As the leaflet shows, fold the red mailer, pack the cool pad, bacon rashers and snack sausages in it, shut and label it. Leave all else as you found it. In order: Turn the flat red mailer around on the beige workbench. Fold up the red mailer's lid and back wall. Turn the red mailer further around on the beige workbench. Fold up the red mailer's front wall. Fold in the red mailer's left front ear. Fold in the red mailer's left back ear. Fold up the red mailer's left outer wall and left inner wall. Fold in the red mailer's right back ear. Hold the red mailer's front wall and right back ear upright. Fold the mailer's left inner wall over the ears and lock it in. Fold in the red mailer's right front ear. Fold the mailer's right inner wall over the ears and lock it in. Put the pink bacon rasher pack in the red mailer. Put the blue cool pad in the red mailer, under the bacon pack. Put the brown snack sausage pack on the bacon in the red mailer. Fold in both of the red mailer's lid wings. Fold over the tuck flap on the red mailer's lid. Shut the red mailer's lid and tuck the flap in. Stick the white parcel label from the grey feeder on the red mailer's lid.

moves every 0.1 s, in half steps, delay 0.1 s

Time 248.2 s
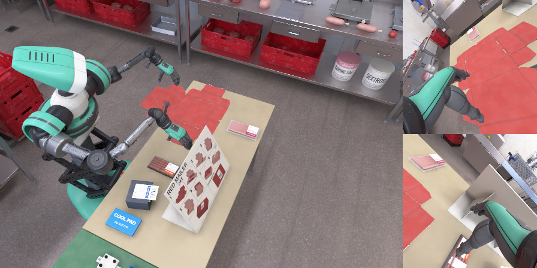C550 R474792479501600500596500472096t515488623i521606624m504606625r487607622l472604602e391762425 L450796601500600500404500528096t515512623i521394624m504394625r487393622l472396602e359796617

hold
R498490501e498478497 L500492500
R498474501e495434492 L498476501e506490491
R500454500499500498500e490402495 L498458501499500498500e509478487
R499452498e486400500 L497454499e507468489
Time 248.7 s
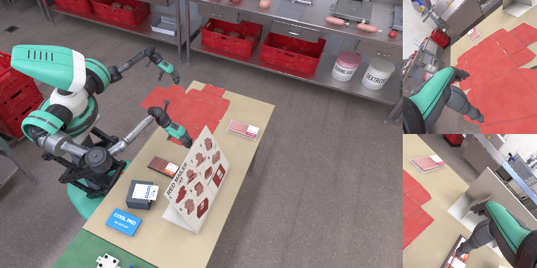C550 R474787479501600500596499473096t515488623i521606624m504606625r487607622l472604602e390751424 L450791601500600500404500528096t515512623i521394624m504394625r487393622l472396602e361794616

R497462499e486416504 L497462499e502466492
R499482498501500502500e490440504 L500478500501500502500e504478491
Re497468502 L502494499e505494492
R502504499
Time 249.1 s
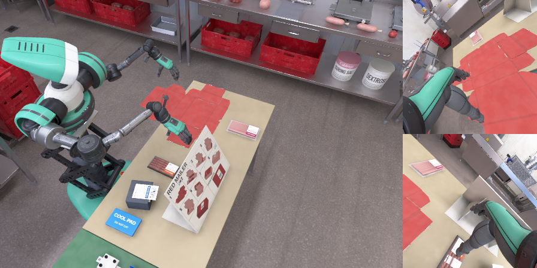C550 R473782479500600500596500473096t515488623i521606624m504606625r487607622l472604602e388737425 L449786601500600500404500528096t515512623i521394624m504394625r487393622l472396602e361789615

R502502499 L502502499
hold
hold
B500501500
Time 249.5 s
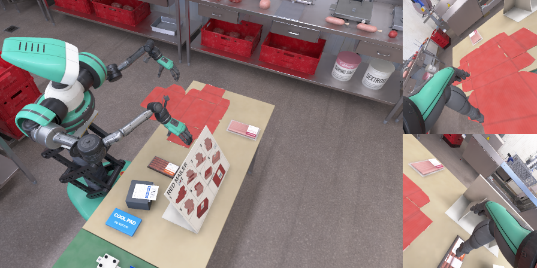C550 R474782479500600500596500473096t515488623i521606624m504606625r487607622l472604602e388737425 L450786601500600500404500528096t515512623i521394624m504394625r487393622l472396602e362789615

B499504499
B498508498
B497513498
B496519497
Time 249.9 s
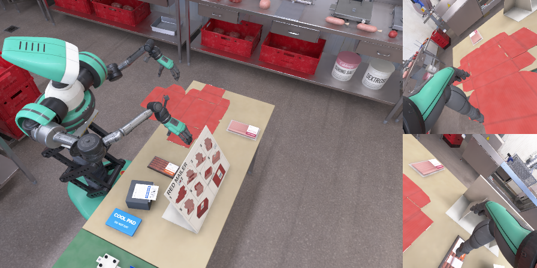C550 R474782481500600500596500472096t515488623i521606624m504606625r487607622l472604602e388737427 L450786603500600500404500528096t515512623i521394624m504394625r487393622l472396602e362789617

B495524496
B495528495
B494532494
B493536493
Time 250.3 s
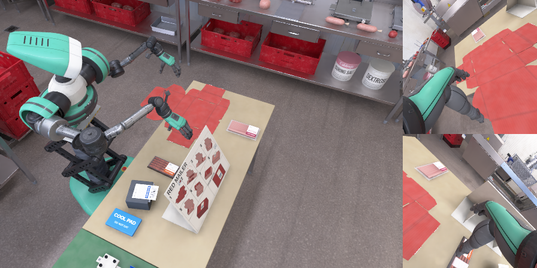C550 R475782490500600500596500471096t515488623i521606624m504606625r487607622l472604602e388737438 L453786613500600500404500529096t515512623i521394624m504394625r487393622l472396602e365789628

B492540493
B492544493
B491547492
B490549491
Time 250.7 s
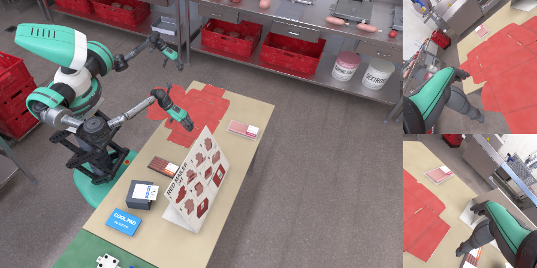C550 R476782505501600500595500469096t515488623i521606624m504606625r487607622l472604602e388737454 L456786628500600500405500531096t515512623i521394624m504394625r487393622l472396602e369789645

B490551490
B490554490
B489555490
B489556490
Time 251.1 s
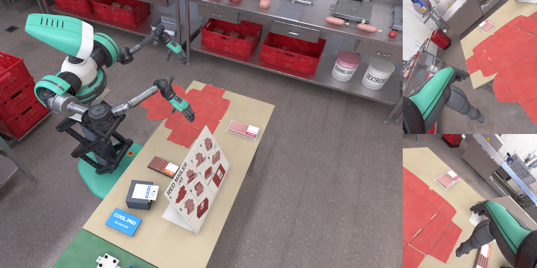C550 R478782523500600500594500466096t515488623i521606624m504606625r487607622l472604602e389737475 L462786646500600500406500534096t515512623i521394624m504394625r487393622l472396602e375789666

B489556490
B489557490
B489556490
B490555490
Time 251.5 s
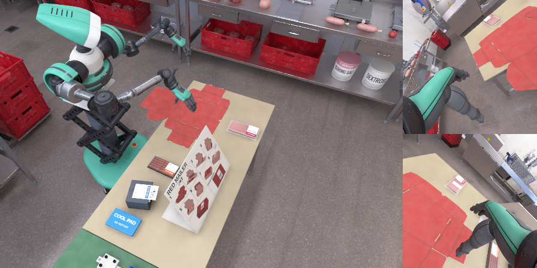C550 R480782542500600500593499463096t515488623i521606624m504606625r487607622l472604602e390737497 L468786666500600500407500537096t515512623i521394624m504394625r487393622l472396602e382789688

L500500500 B490554491
B490552491
B490550491
B490547491
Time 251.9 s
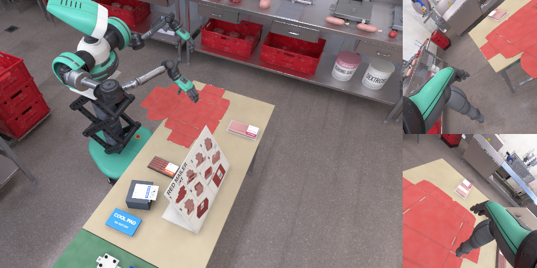C550 R483782560500600500592500461096t515488623i521606624m504606625r487607622l472604602e392737517 L474787684500600500408500539096t515512623i521394624m504394625r487393622l472396602e388789708

B491545492
B492541493
B493538494
B493533494
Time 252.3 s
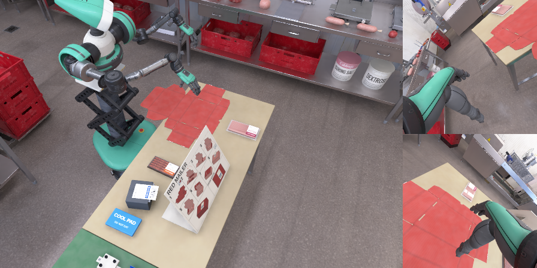C550 R486782573500600500591499459096t515488623i521606624m504606625r487607622l472604602e393737529 L479787697500600500409500541096t515512623i521394624m504394625r487393622l472396602e393789721

B494529495
B495524496
B496520496
B497515497
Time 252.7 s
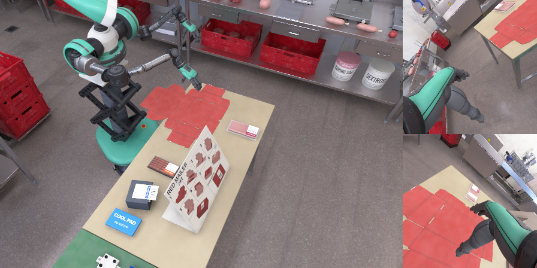C550 R488782583500600500591499458096t515488623i521606624m504606625r487607622l472604602e395737543 L483786707500600500409500542096t515512623i521394624m504394625r487393622l472396602e398789734

B498510498
B499505499
hold
hold
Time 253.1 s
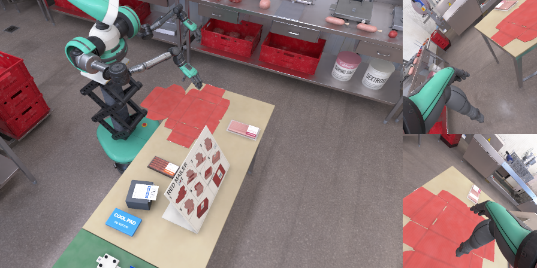C550 R488782585500600500591499457096t515488623i521606624m504606625r487607622l472604602e395737545 L484786709500600500410500543096t515512623i521394624m504394625r487393622l472396602e399789737

hold
hold
hold
Li500499500
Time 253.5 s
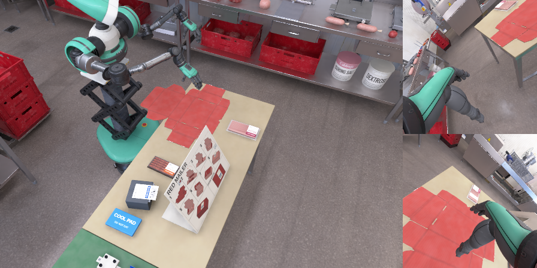C550 R488782585500600500591500457096t515488623i521606624m504606625r487607622l472604602e395737545 L484786709500600500410500543096t515512623i521394624m504394625r487393622l472396602e399789737

Lt500505498i500494497m500497498r500499500
Lt499512494i500487493m500490494r500494497l500497498
Lt499518489i500481488m500486491r500490494l500493495
Lt502520486i500481487m500480486r500481487l498485488
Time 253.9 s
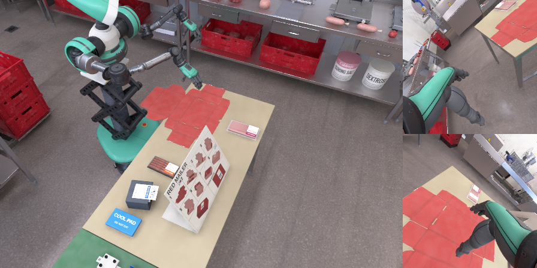C550 R488782585500600500591500457096t515488623i521606624m504606625r487607622l472604602e395737545 L484786709500600500410500543096t514523618i521384620m504385620r487388619l472394601e399789737

Lt499512490i500486488r500486489l498484486
Lt500506494i500492492m500490492
Lt500502497r500493494
Lr500495496l499496495
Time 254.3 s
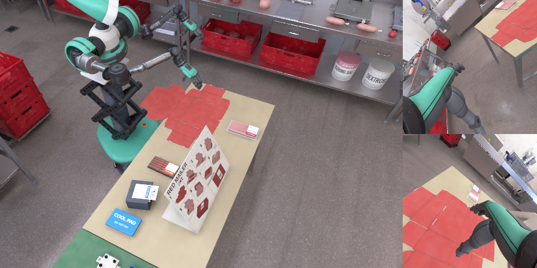C550 R488782585500600500591500457096t515488623i521606624m504606625r487607622l472604602e395737545 L484786709500600500410500543096t515536607i521370607m504370608r487373607l470378587e399789737

Ri500501500
Rt500495498i500506497m500503498r500501500
Rt497487494i500515492m500510494r500506497l500503498
Rt500481488i500519488m500514491r500514491l500507495
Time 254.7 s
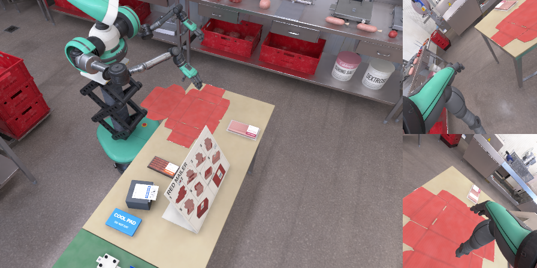C550 R488782585500600500591500457096t515483621i521609623m504610623r487608621l472605602e395737545 L484786709500600500410500543096t516536606i521370607m504369608r487369605l469376585e399789737

Rt501481486i500519487m500520486r500517488l498515488
Rt500488489i500513488m500514489r500517487l498516486
Rm500510492
Rt500498498i500503496r500506494
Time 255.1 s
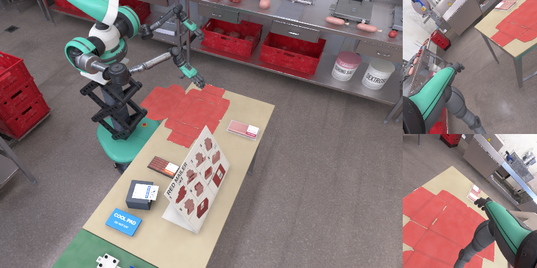C550 R488782585500600500591500457096t514464607i521629608m504629609r487628607l470621588e395737545 L484786709500600500410500543096t516536606i521370607m504369608r487369605l469376585e399789737

Rt501499499l499504495
Lt504498504i504498500m500505507r497502504l492499498
Rr500501500 Lt506497506i505492494m501504506r496499502
Li504492494m501502505r497498501
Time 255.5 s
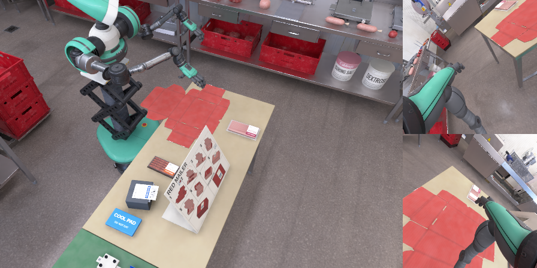C550 R488782585500600500591500457096t515464607i521630607m504631608r487631604l469624585e395737545 L484786709500600500410500543096t519535610i524367606m504372613r485370607l464377586e399789737

Lt503497504i502492493m500497501r498495498l497498497
Li501495496m500495500r499495497l498497496
Lt500499501i501496496m500495499r499495497
Li501497498m500494499r500495496l499499498
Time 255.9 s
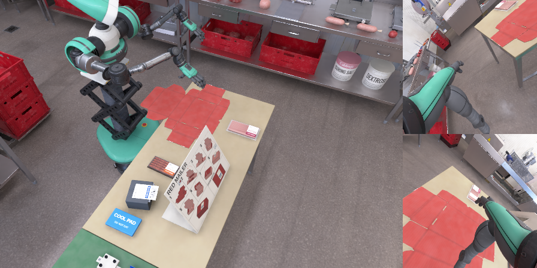C550 R488782585500600500591500457096t515464607i521630607m504631608r487631604l469624585e395737545 L484786709500600500410500543096t522531614i526358598m504368614r483364604l461375583e399789737

Lm500494498r500495497l500501500
Lm500494498r500496497l501502502
Lm500494497r500496497
Li500499498m500494497r500496497
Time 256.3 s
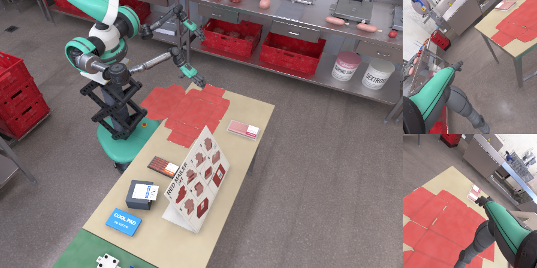C550 R488782585500600500591500457096t515464607i521630607m504631608r487631604l469624585e395737545 L484786709500600500410500543096t522531614i527356597m504360611r483358600l462376584e399789737

Lm500495497
Lm500495497
Li500497496m500495497
R499502503503500501500 Li500496495m500496497r500499499
R496506509507498503500 Lm500496496
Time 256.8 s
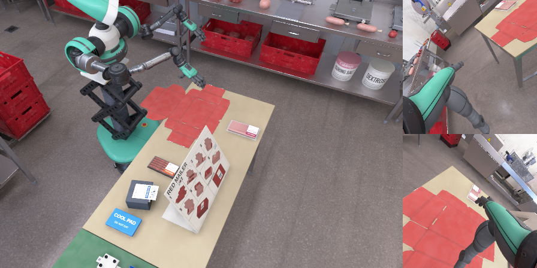C550 R488782585500600500591500457096t515464607i521630607m504631608r487631604l469624585e395738545 L484786709500600500410500543096t522531614i527357598m504352606r483355597l462377585e399789737

R495510518512496504500 Li500498498m500495496
R491514527519496507500e499506498 Lm500496497
R488518538526496507500e498508497 Li500501501
R486518546533494508500e497512495 Li500502502r500500499
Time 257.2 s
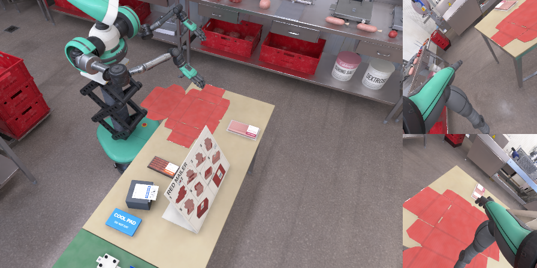C550 R487785590496599510591507460096t515464607i521630607m504631608r487631604l469624585e395739545 L484786709500600500410500543096t522531614i527355595m504346602r483354596l462377585e399789737

R483518556540494511500e497516495
R481514564545494512500e497518495 Lr500499498
R481508571552494512500e497522495 Lr499497496
R480498574558496513500e494524494
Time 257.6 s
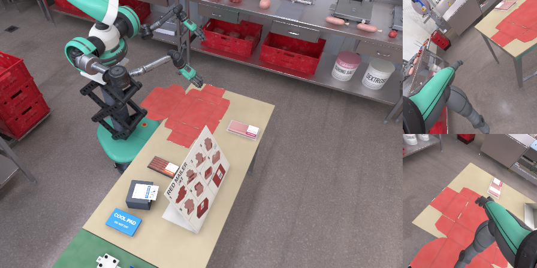C550 R483788603488592537592525469096t515464607i521630607m504631608r487631604l469624585e394743544 L484787709500600500410500543096t522531614i527357597m504346602r483356599l462377585e399789737

R481486575565500513500e494526494
R483474574571502515500e493528493
R490460570575506514500e490530492
R498444560578512515500e490532492
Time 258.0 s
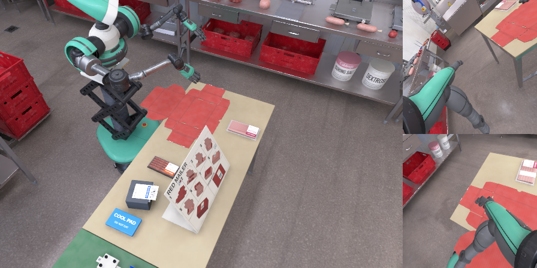C550 R479784620480564574588545486096t515464607i521630607m504631608r487631604l469624585e393748543 L484787709500600500410500543096t522531614i527357597m504346602r482354597l462377585e399789737

R505432546581516516500e489534493
R515424528583522516500e487536491
R528418506584528518500e486536492
R540420484585532522500e484538493
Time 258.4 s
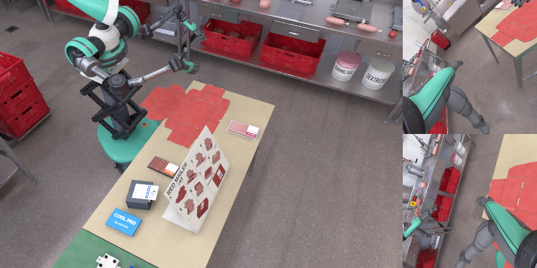C550 R481767629487512598582557504096t515464607i521630607m504631608r487631604l469624585e390755541 L484786709500600500410500543096t522531614i527357597m504346602r482354597l462377585e399789737

R552426458585536527500e486538497
R560440434585542530500e482538495
R565454415584546537500e480538494
R565466407596550551500e480544498
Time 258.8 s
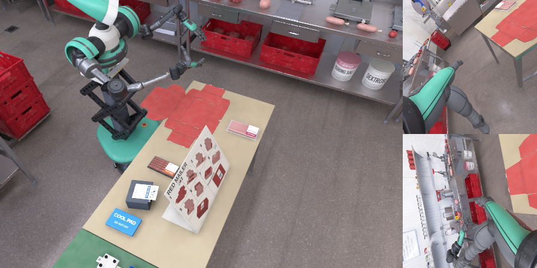C550 R493751619516455588573565520096t515464607i521630607m504631608r487631604l469624585e387762540 L484786709500600500410500543096t522531614i527357597m504346602r482354597l462377585e399789737

R561478412613548571500
R548498425626542584500
R530526439630536591500
R511558450629530594500
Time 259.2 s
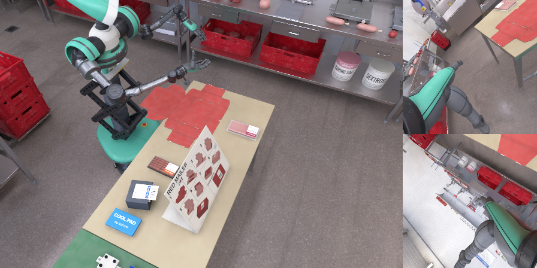C550 R506747600568430524549567556096t515464607i521630607m504631608r487631604l469624585e384772542 L484786709500600500410500543096t522531614i527357597m504346602r482354597l462377585e399789737

R493580462626526591500
R476594461620526590500
R463600438612530588500e467546507
R449602407604534583500e457540496
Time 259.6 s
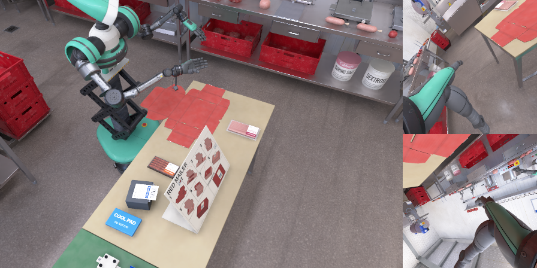C550 R505767589595493470531524592096t515464607i521630607m504631608r487631604l469624585e378781544 L484786709500600500410500543096t522531614i527357597m504346602r482354597l462377585e399789737

R435596397597534579500e451538490
R423582407588530572500e450532489
R415568428579526566500e454528491
R412552446569520558500e455522493
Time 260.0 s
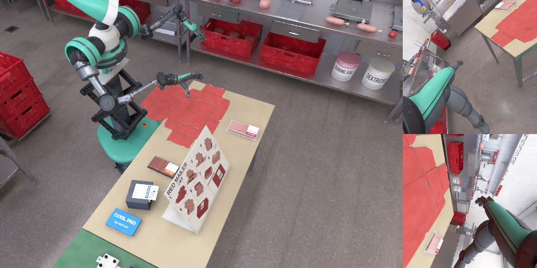C550 R493786571576557468547487587096t515464607i521630607m504631608r487631604l469624585e370787542 L484786709500600500410500543096t522531614i527357597m504346602r482354596l462377585e399789737

R413538460561516552500e460518492
R417524469552512545500e464514492
R424514477546508540500e468512494
R433506480539506532500e472508494
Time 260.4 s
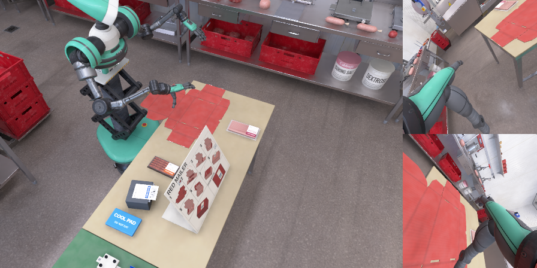C550 R471797563542591499566471570096t515464607i521630607m504631608r487631604l469624585e359792540 L484786709500600500410500543096t522531614i527357597m504346602r482354596l462377585e399789737

R445502485530504526500e478506495
R456500490523502521500e483504496
R470498493516500514500e491502496
R482498495508500509500e494500499
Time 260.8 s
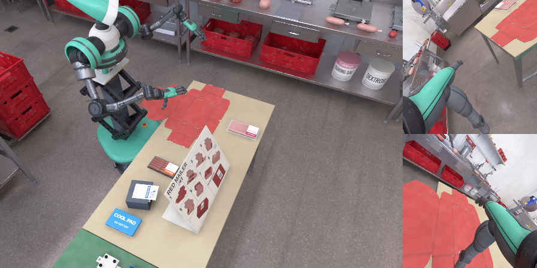C550 R460797561526595518572469562096t515464607i521630607m504631608r487631604l469624585e355793540 L484786709500600500410500543096t522531614i527357597m504346602r482354596l462377585e399789737

hold
Lr500499499
hold
hold
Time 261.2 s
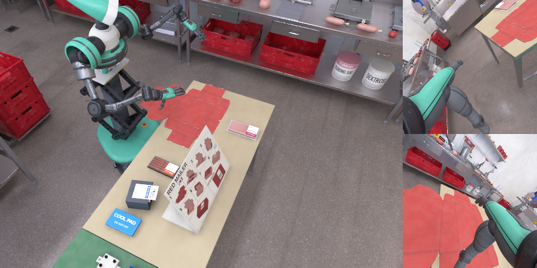C550 R458797561524595520573469561096t515464607i521630607m504631608r487631604l469624585e355793540 L484786709500600500410500543096t522531614i527357597m504346602r482353596l462377585e399789737

R500556500 L498524447502508503500
R498610501 L493550395505516508500r500501500
R498626501 L492564366508518509500
R499596498 L493564365507518507500r500502502
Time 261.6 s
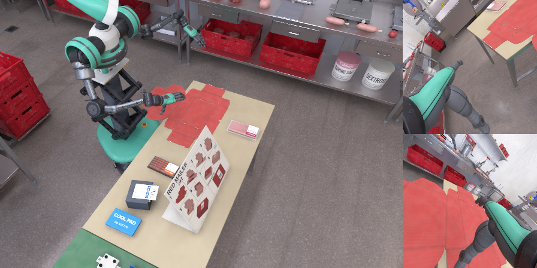C550 R458814561523595520573469561096t515464607i521630607m504631608r487631604l469624585e351797543 L483795692495600504414494550096t522531614i527357597m504346602r482354596l462377585e401789736

R500554500 L493564368505520508500
R498520501 L493564368505520508500
L493566368505518508500e557510455
L493566372505518508500e553522438
